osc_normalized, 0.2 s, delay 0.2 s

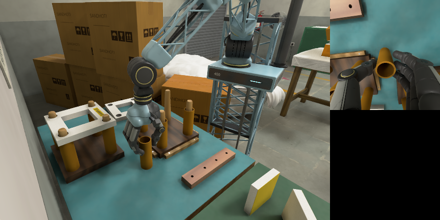R 762 -70 996, 1 1 -100, 91 -41 1, 43, tips 0 -33 176, 30 29 178, 0 33 179, -30 29 178. Base. Camera 1185 343 1453, -70 -53 -47, -60 80 0

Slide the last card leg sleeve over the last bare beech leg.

[0.000, 0.001, 0.039, 0.000, 0.000, 0.000, 0.63, 0.000, 0.019, -0.002, 0.000, -0.016, -0.004, 0.000, -0.019, -0.003, 0.000, -0.020, 0.000, 0.000, 0.000, 0.000]
